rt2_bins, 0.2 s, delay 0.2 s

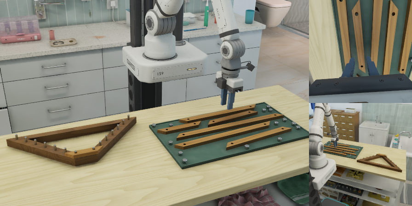R 504 103 84, 0 -1 -100, 100 9 0, 31. Base. Camera 1626 -635 746, -83 32 -45, 36 93 1

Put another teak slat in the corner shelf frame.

0 128 131 121 128 128 128 183 128 128 128
